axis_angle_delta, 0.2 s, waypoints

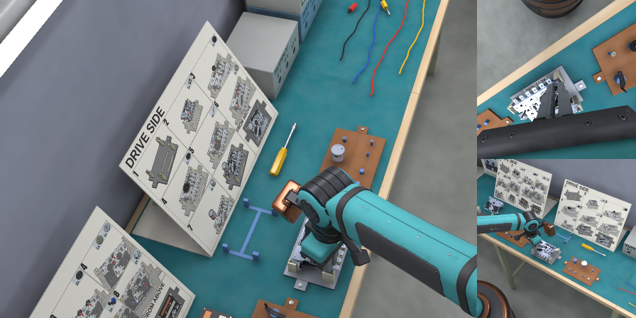R 546 -110 845, 0 0 -100, 3 100 0, 7. Camera 178 419 2014, 45 -42 -79, -77 -63 -10

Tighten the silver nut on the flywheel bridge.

position: 0.1 0.4 0.0; rotation: 0.00 0.00 -1.00 26.8; gripper: 0.5
